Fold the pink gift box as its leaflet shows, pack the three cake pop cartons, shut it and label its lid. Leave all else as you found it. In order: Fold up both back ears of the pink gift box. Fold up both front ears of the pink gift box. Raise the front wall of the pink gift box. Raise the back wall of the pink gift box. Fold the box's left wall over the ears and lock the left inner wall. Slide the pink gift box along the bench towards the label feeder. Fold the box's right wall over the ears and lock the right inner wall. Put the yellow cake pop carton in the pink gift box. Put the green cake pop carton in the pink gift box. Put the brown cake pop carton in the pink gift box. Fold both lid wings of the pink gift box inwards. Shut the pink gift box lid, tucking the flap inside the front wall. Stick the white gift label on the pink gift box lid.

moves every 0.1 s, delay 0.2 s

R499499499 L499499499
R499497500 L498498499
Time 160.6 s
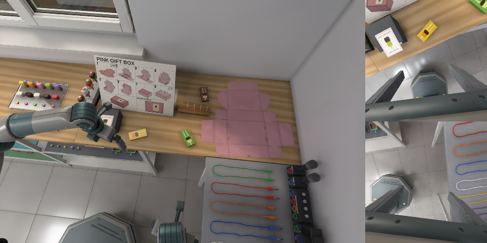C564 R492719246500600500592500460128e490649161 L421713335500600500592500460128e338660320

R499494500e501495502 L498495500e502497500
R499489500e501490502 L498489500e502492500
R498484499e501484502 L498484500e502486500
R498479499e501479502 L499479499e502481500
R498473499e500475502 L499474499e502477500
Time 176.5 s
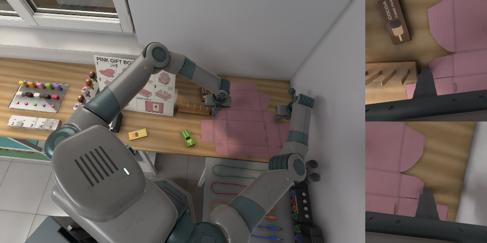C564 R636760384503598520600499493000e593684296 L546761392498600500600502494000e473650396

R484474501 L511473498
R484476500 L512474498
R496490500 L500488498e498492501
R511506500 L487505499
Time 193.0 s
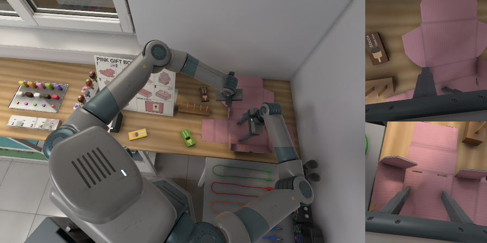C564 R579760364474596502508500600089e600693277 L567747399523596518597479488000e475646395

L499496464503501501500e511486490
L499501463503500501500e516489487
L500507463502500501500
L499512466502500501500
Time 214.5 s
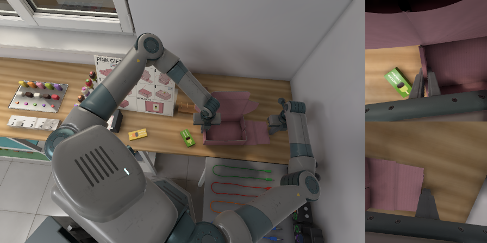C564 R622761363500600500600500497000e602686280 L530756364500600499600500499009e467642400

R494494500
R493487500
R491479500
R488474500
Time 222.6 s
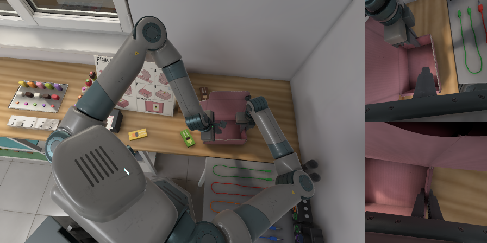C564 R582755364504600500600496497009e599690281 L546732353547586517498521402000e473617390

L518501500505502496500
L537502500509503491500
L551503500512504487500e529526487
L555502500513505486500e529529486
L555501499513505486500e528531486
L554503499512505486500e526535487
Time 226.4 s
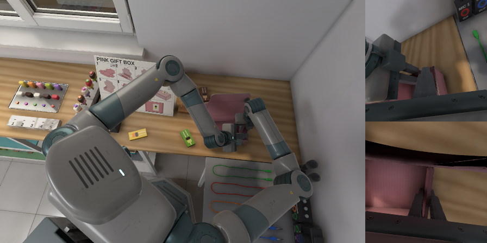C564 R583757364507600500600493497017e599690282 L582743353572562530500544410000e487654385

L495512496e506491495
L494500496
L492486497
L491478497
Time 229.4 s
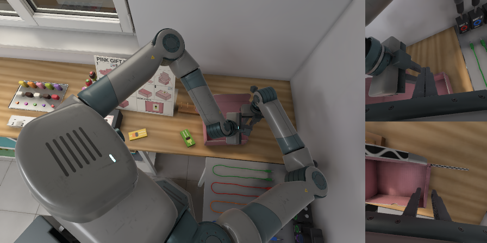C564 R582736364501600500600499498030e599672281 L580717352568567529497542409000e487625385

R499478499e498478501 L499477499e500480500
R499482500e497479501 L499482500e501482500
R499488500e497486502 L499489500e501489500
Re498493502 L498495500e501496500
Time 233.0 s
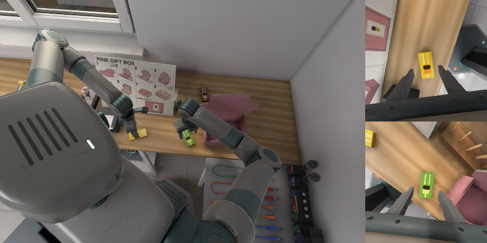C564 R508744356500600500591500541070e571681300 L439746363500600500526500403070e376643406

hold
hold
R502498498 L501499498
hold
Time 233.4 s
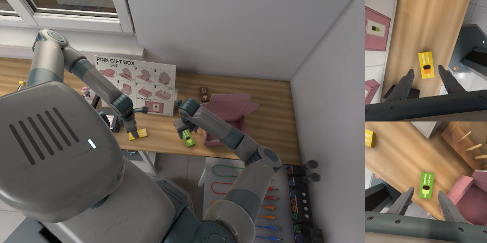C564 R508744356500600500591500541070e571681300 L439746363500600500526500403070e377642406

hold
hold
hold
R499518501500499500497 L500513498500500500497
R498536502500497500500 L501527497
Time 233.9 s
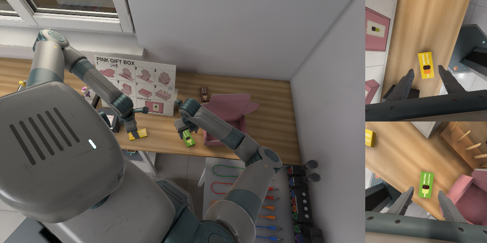C564 R508744356500600500591500541070e572681300 L439746363500600500526500403070e377643406

R498544501 L501535497
R499538500500499499497 L501533498500500499497
R500526499 L500524499
R500516499501500500497 L500516499500500500497
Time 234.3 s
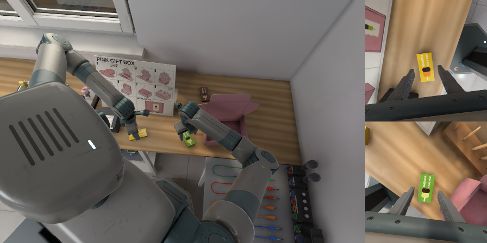C564 R507753356500600500590500543067e569684299 L440753363500600500526500403067e379647406

R500508498 L500508499
hold
hold
R500499500500500500497 L500499498500500500497
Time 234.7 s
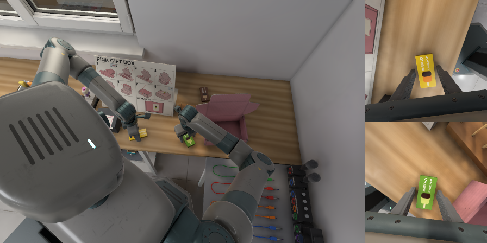C564 R507760357501600500590500543061e568687297 L439760363500600500526500403061e380651405

R500499499500500500496
R500499499500500500497 L500499499500500500497
hold
R501499499500500500497 L501499499500500500497
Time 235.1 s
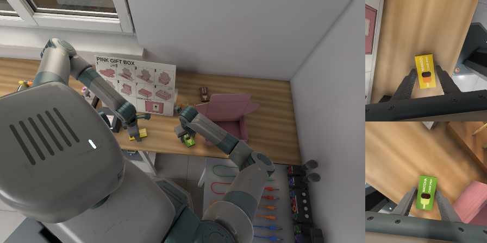C564 R507761357500600500590500543057e567687297 L439761362500600500526500403058e380651405

hold
R500499499500500500497 L500499499500500500497
R500499499
R500499499500500500497 L500499499501500500497
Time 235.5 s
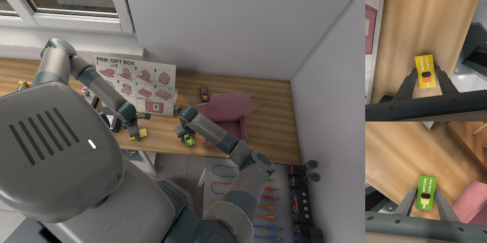C564 R508761357500600500590500543052e568687297 L440761363500600500526500403052e380651405

Le503499502
R500499499500500500497 L500499498500500500497
hold
R500495499 L501496498
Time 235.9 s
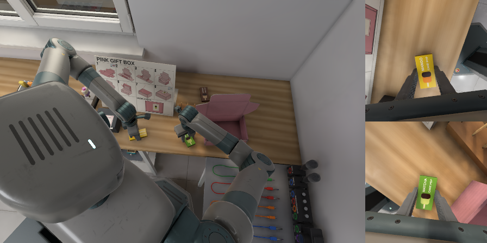C564 R508761357500600500590500543046e567687297 L439761363500600500526500403046e380651405

R500477499e506489506 L504478499500499500500
R500456499e510481510 L511458500501496500500
R503440499e513475513 L527451501501490500500
R508437499500501500500e515473512 L543457501501484501500
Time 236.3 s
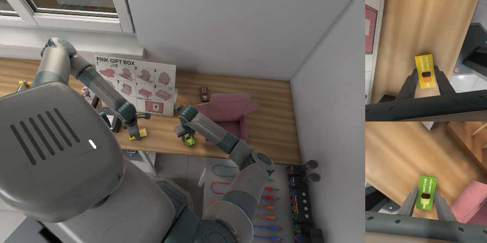C564 R507759357500600500590500543045e568686298 L440759362500600500526500404044e380650405

R523445501500503500500 L556466502500480501500
R539458503500505500500 L562472502500478501500
R554474505500507500500 L564475503500477501500e561498511
R561487506500509500500 L564476502501476501500e562497509
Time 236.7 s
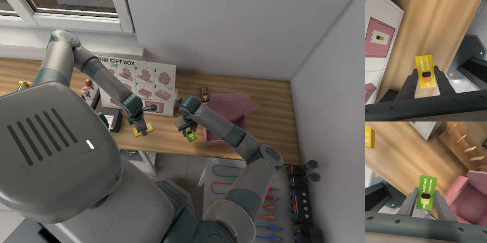C564 R510739357500600500591499542045e574678301 L452744363500600500541501409044e389645409

R565494506500509500500 L565478502501476501500e562499505
R566498506500509500500 L565481502501476501500e560500502
R566498507500509500500 L566486501501476500500e559502498
R566499507500510499500 L566490501501476500500e559503495
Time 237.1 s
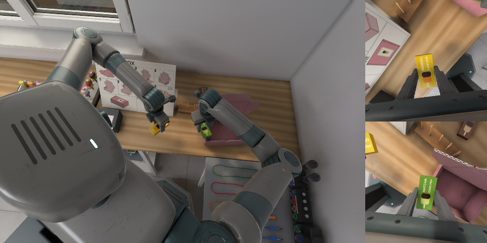C564 R530732359500600500594500533045e584671294 L474736364498600501565502424044e410645412

R566499507500510499500 L566494501501475500500e558506491
R566499507500509499500 L566497502501475500500e557507488
R566499507501509500500 L566498501501475500500
R566498508501509500500 L566499501501476500500
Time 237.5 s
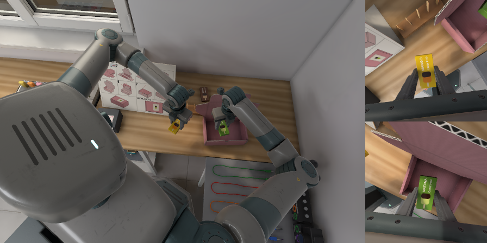C564 R552732361500600500597500522045e593667286 L497732364497600501584503446044e431646410

R566498507501509499500 L565501501501476500500
R565498507500509499500 L566503501501476500500
R565498507500510499500 L565508502501476500500e554509473
R561499507500509499500 L561510502501477500500e552509471
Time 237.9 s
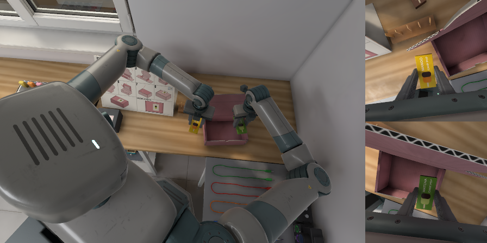C564 R575732363500600500599500512045e598663281 L520732364495600500596505472044e450649404

R543498505501506499500 L542509501501484499500e535507479
R522498502 L521505501
L505501501
hold
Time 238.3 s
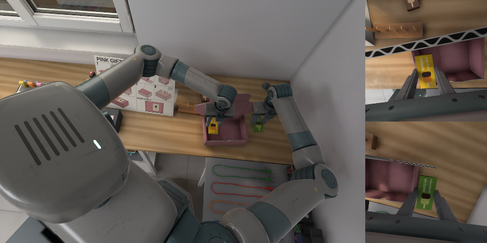C564 R596732365500600500600500502045e600660280 L541735364494600499600506499044e467651394

hold
hold
L500499499500500500500
hold
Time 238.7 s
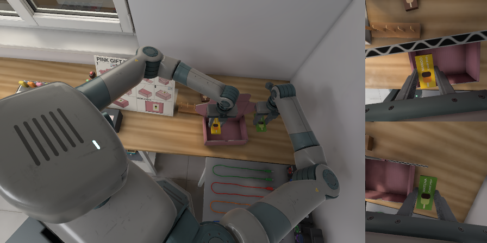C564 R598732365501600500600499501045e600659279 L542736364495600500600505501044e467652394

R498500500 L499499500
L498499500
hold
hold
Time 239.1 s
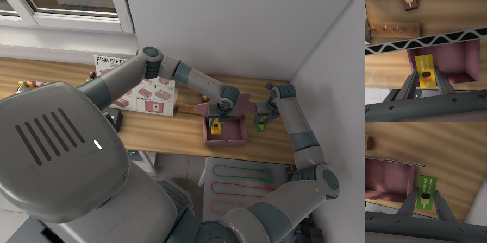C564 R598732365501600500600499501045e600660279 L543736364495600500600505501044e468652394

hold
R499498500 L498517500
L498535501
L497549501
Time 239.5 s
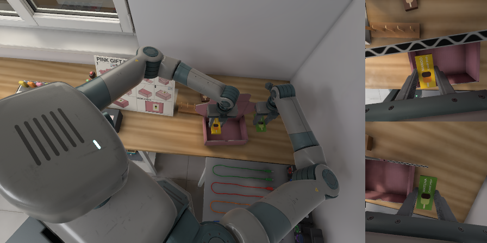C564 R598732365501600500600499501045e600660279 L542736364495600500600505501044e467652394

L498551502e503527485
L498543501500500500500
L498531500
L498518499
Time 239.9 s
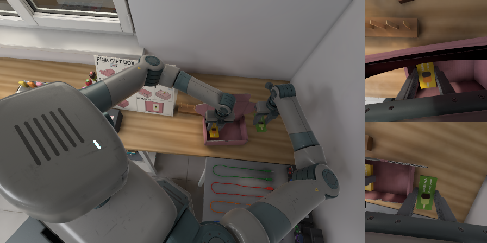C564 R598732365501600500600499501045e600660279 L542752365494600500600506501044e467660390

L498510499
L499504500
L499502500500500500507
hold
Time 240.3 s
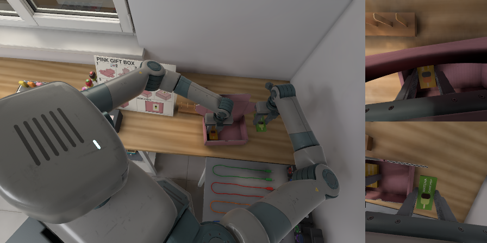C564 R598732365501600500600499501045e600659279 L542759365494600500600506501044e468664387

hold
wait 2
L498496500
L498489500
L499472500
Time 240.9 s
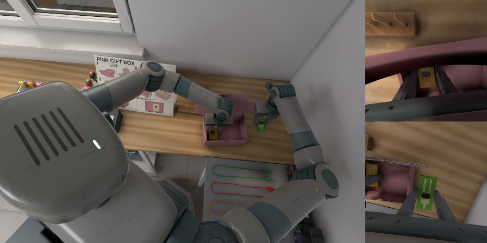C564 R598732365501600500600499501045e600659279 L542759365494600500600506501051e468665387

L499454499e499476513
L499442500e499468516
L496438499e497466517
L483441498e487469520
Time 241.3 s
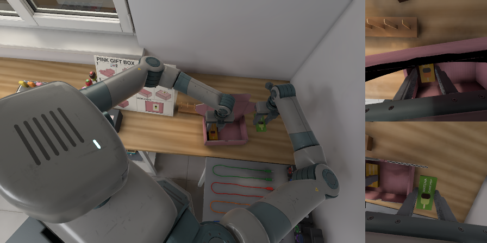C564 R598732365501600500600499501045e600659279 L542749365494600500600506501051e467661389

R495499499 L469445497500499500500e475472524
R476498499500500499500 L458448497e468474525
R454498499500500498500 L454449497500499499518e464474525
R437498499500500497500 L452449497
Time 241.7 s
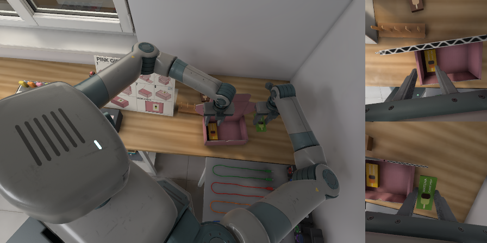C564 R598732365501600500600499501045e600659279 L536730364495600500600505501051e464650397

R435501499499500497500 L453450500
R448519499499500498500 L456455513500499500500
R466540499e482522510 L461462528
R482557499500500499500e482526504 L472474545
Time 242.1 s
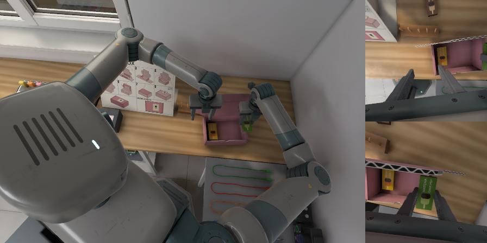C564 R578732365504600500600496501045e597663282 L521713365497600500600503502069e451640405

R492562499e482526502 L483486556499499500500
R497552499 L493497563
R500537498 L500506565500498499500
R500520499 L509514562
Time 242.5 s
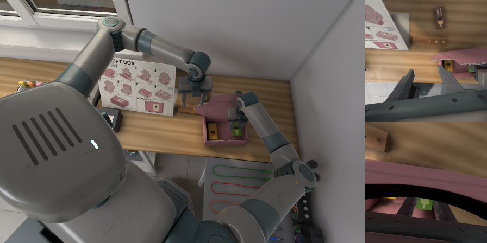C564 R572751366505600499600495501045e591671284 L512704380497600500600503503069e437634411

R500510499 L517522559501498499500e509508497
R500504499 L525528554e522512494
R500502499500500500507 L530533550501499499500e529515491
L532536546e535518488
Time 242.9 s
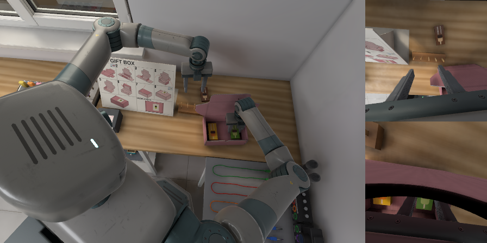C564 R572759365505600500600495501045e588675284 L516710402498600499600502505069e433634412

R499499499 L532537544501499498500e539520486
R499495499 L531541541e543521483
R499489499 L527547536
R500471499 L519555525502499499500
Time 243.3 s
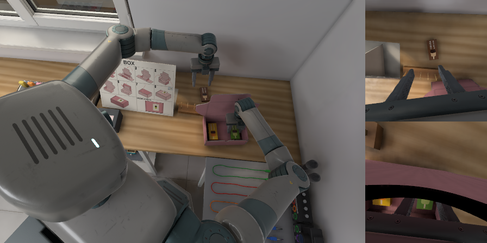C564 R572759365505600499600495501052e588675284 L528722418499600498600502506069e443640408

R500454499 L511558514
R500442500 L504543505
R500440499500498500500 L501523500
R509451500500486501500
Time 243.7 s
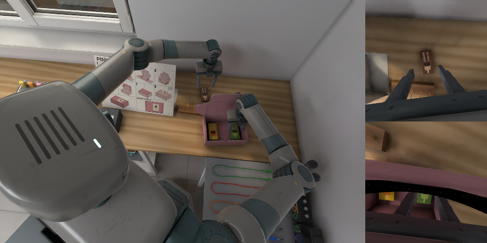C564 R572749366505600500600495501052e590673284 L534740426499600498600501507069e455649401

R518465502499472501500e514472502
R526476503498462501500
R529480503498457501497
R530481503499456502500
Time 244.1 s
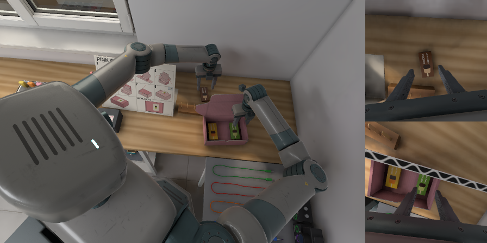C564 R576734366505600501598495520052e596664283 L534744426500600500600500507069e457652399

R529481503499456501497
R530481502499456501500
R529481503499456501497
R529481503499456501500
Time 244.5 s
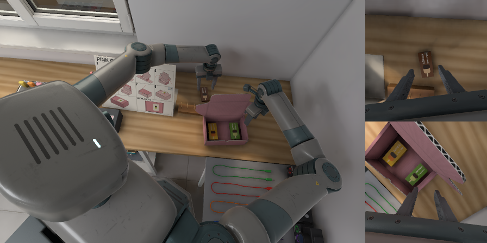C564 R586728367502600501575498566046e600656283 L535744426500600500600500507069e457652399

R529480503499456501497
R529481502499456501500
R527481502500458501497
R519487501500470501500
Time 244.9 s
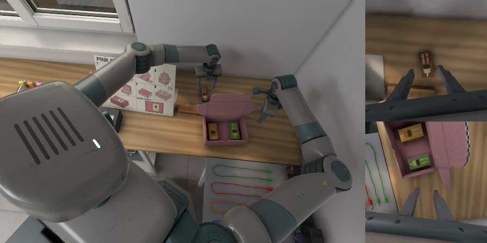C564 R597721368501600500532500595040e602649282 L535744426500600500600500507069e457652399

R509492501500484500497
R502497500
R499498500500499500497
hold
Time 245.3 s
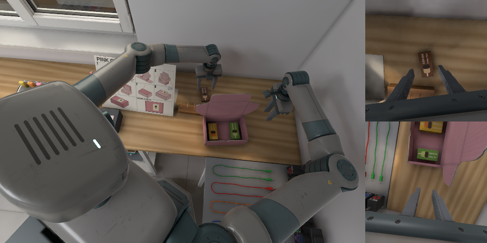C564 R603718368500600500500500600034e604645283 L535744426500600500600500507069e457652399

R499499499500500500497
R499499499
R499499499500500500497
hold
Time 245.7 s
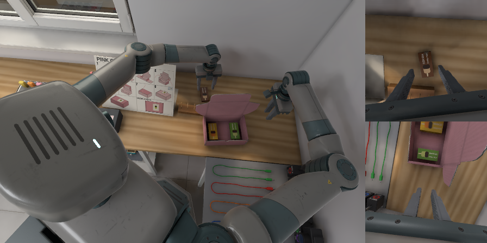C564 R603717368499600500500500600028e604645283 L535744426500600500600500507069e457652399

R498499500500500500497 L498499500
hold
R498499499500500500497
hold
